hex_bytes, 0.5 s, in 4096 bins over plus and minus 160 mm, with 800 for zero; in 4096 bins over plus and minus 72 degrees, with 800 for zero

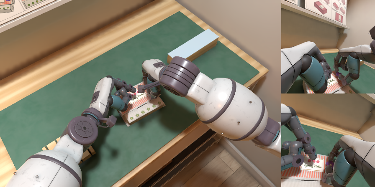R 11 732 489, -14 99 0, -22 -3 97, 9, tips 24 38 133, 26 79 135, 9 55 81. L -48 691 450, 67 62 41, 31 28 -91, 0, tips 30 -55 100, 26 -59 153, 9 -54 93. Base. Camera 1579, -2 84 54, 100 2 0

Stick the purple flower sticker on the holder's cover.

8087F48718048017E4FFF80080080080080080080080080083C7EAA52800800800FFF800800800800800800800800800800800800
